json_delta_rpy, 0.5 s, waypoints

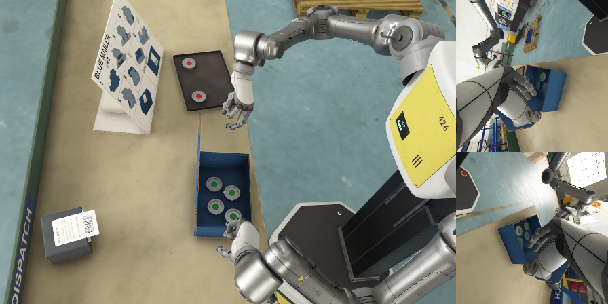R 540 -239 170, 47 14 -87, -27 96 1, 37, tips 14 23 134, 26 77 135, 7 77 135, -11 43 71. L 584 155 169, 47 -30 -83, 52 86 -1, 36, tips 14 -25 134, 25 -77 136, 7 -77 135, -10 -43 72. Base. Camera 725 492 1141, -15 -52 -84, -99 10 11

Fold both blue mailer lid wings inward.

{"right": {"position": {"x": 48.3, "y": -1.8, "z": -5.5}, "rotation": {"roll": 5.6, "pitch": -20.3, "yaw": 19.0}, "grip": 0.34, "thumb": {"thumb_x": 0.4, "thumb_y": 2.1, "thumb_z": 0.3}, "index": {"index_x": -0.5, "index_y": -0.5, "index_z": 0.5}, "middle": {"middle_x": 0.0, "middle_y": -0.6, "middle_z": 0.0}, "ring": {"ring_x": 1.0, "ring_y": 0.0, "ring_z": 0.0}}, "left": {"position": {"x": 61.4, "y": -9.4, "z": -6.3}, "rotation": {"roll": -9.9, "pitch": -16.9, "yaw": -18.2}, "thumb": {"thumb_x": -0.3, "thumb_y": 0.4, "thumb_z": 0.0}, "index": {"index_x": 0.0, "index_y": 0.5, "index_z": -0.1}, "middle": {"middle_x": 0.0, "middle_y": 0.7, "middle_z": 0.2}, "ring": {"ring_x": -0.2, "ring_y": 0.1, "ring_z": 0.3}}, "base": {"forward": 0.1, "left": 0.0, "turn_left": 0.0}}
